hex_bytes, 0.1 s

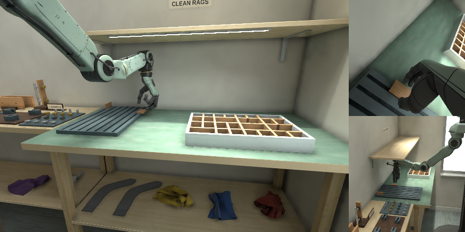R -181 226 1031, -55 83 9, 82 56 -13, 43, tips 19 25 148, 30 87 150, 8 87 150, -13 48 80. Base. Camera 295, 0 28 96, 100 2 0

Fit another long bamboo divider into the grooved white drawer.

7FF8478678017F07E8A04800800800800800800800800800800800800800800800
